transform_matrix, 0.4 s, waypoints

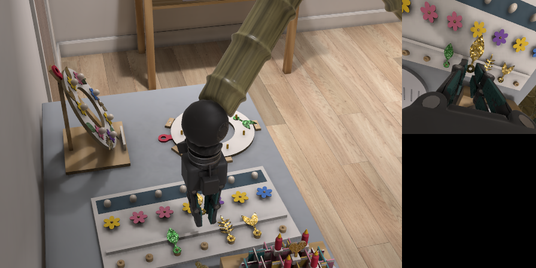R 694 4 94, 0 0 -100, -92 -38 0, 17. Camera 617 842 961, 8 -78 -62, -99 -11 1
matrix: 0.381 -0.925 0.005 0.694 -0.925 -0.381 -0.004 0.004 0.005 -0.003 -1.000 0.094; gripper: 0.017

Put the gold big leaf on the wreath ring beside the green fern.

matrix: 0.436 -0.900 0.004 0.732 -0.900 -0.436 -0.007 -0.143 0.008 -0.001 -1.000 0.097; gripper: 0.013
